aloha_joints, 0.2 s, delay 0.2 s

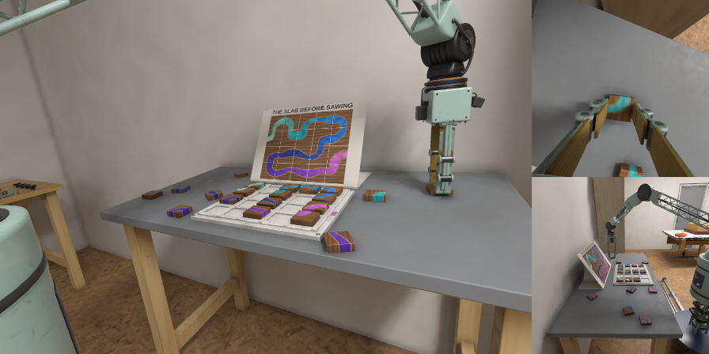R joints 32 60 70 0 50 45, 857 -514 855, 0 0 -100, -97 -23 0, 51. Torso joints 155. Base. Camera 20 -489 1102, 82 52 -25, 51 -86 -11
[0.555, 1.055, 1.222, -0.001, 0.866, 0.781, 0.29, 0.155, 0.000, 0.000, 0.000]

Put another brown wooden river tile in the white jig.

[0.553, 1.034, 1.228, -0.001, 0.882, 0.766, 0.23, 0.155, 0.000, 0.000, 0.000]
